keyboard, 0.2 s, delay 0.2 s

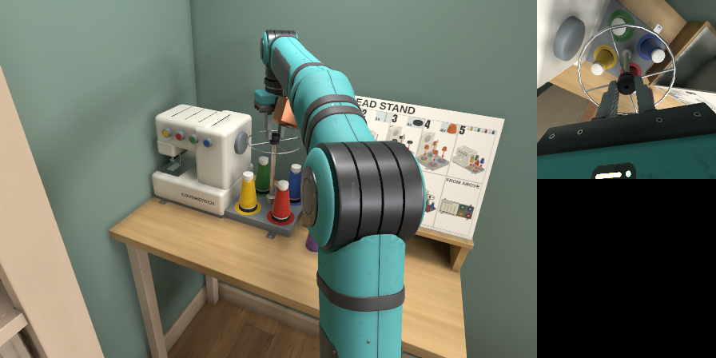R 33 371 865, 0 100 0, 93 0 38, 26. Base. Camera 632, 2 51 86, 100 -4 0

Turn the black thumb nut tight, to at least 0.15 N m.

> z15
